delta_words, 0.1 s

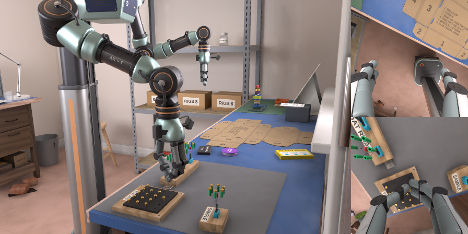R -23 315 750, 0 100 0, 70 0 -71, 0, tips 0 -8 146, 12 7 146, -12 9 147. L 142 180 1607, 0 100 0, -7 0 -100, 126, tips 0 75 145, 12 -74 147, -12 -74 147. Base. Camera 389, -1 22 98, 100 3 0

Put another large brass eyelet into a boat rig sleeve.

R right 3 up 37 away 36 ccw 4 open 1t500502499i500500500m500497499 L left 1 tipaway 0 B500500500
